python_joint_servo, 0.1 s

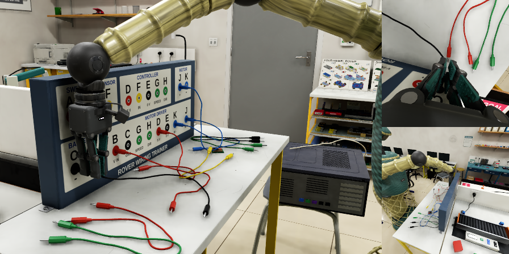R joints 114 -13 54 70 -51 -63 66, 745 316 942, 2 0 -100, 0 100 0, 8. Torso joints 636. Camera 225 888 1233, 42 -87 -25, -90 -44 1
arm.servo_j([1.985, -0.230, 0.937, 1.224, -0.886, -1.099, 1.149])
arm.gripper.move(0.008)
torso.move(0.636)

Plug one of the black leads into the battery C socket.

arm.servo_j([2.005, -0.232, 0.922, 1.251, -0.905, -1.060, 1.178])
